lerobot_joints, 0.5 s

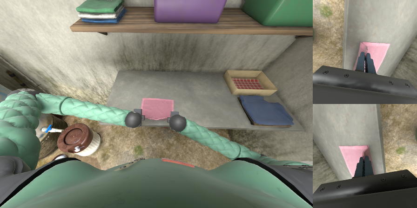R joints 10 39 -55 140 0 -97 -25, 470 -115 896, 54 -3 -84, -84 4 -54, 3. L joints 62 46 -108 138 15 -85 10, 489 116 895, 54 -3 -84, 84 -4 54, 4. Torso joints 822. Base. Head 0 55. Camera 132 0 1570, 57 0 -82, 0 -100 0
{"right_j1.pos": 9.9, "right_j2.pos": 38.7, "right_j3.pos": -54.6, "right_j4.pos": 139.5, "right_j5.pos": 0.1, "right_j6.pos": -96.7, "right_j7.pos": -24.5, "right_grip.pos": 3, "left_j1.pos": 62.1, "left_j2.pos": 46.5, "left_j3.pos": -108.2, "left_j4.pos": 138.4, "left_j5.pos": 15.0, "left_j6.pos": -85.4, "left_j7.pos": 9.6, "left_grip.pos": 4, "t1.pos": 822.2, "forward.pos": 0.0, "left.pos": 0.0, "turn_left.pos": 0.0, "pan.pos": 0.0, "tilt.pos": 55.0}

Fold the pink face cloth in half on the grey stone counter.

{"right_j1.pos": 15.3, "right_j2.pos": 35.0, "right_j3.pos": -47.4, "right_j4.pos": 136.4, "right_j5.pos": 19.4, "right_j6.pos": -106.4, "right_j7.pos": -27.5, "right_grip.pos": 0, "left_j1.pos": 67.6, "left_j2.pos": 46.4, "left_j3.pos": -102.8, "left_j4.pos": 134.7, "left_j5.pos": 38.5, "left_j6.pos": -81.8, "left_j7.pos": 2.2, "left_grip.pos": 6, "t1.pos": 822.1, "forward.pos": 0.0, "left.pos": 0.1, "turn_left.pos": 0.0, "pan.pos": 0.2, "tilt.pos": 55.0}
